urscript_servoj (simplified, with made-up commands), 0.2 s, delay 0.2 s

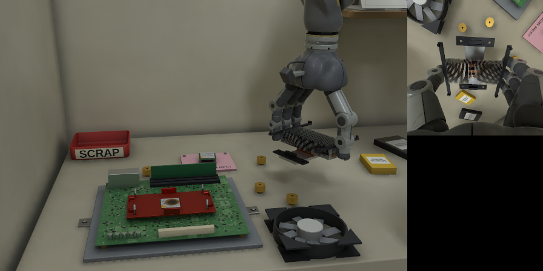R joints -21 20 -37 131 11 41 -21, 444 -87 106, 1 1 -100, 93 -37 0, 121, tips 0 -76 176, 30 67 178, 0 68 178, -30 67 178. Torso joints 764. Base. Camera 202 707 398, 50 -80 -34, -85 -53 0
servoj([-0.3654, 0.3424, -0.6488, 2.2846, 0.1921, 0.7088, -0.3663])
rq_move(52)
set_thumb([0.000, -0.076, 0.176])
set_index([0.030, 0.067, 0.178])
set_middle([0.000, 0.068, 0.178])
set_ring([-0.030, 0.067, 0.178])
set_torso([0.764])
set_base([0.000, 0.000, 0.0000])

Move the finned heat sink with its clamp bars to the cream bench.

servoj([-0.2389, 0.4343, -0.5548, 2.3148, 0.3369, 0.5763, -0.4908])
rq_move(78)
set_thumb([0.000, -0.069, 0.178])
set_index([0.030, 0.062, 0.179])
set_middle([0.000, 0.064, 0.179])
set_ring([-0.030, 0.063, 0.179])
set_base([0.000, 0.000, 0.0005])
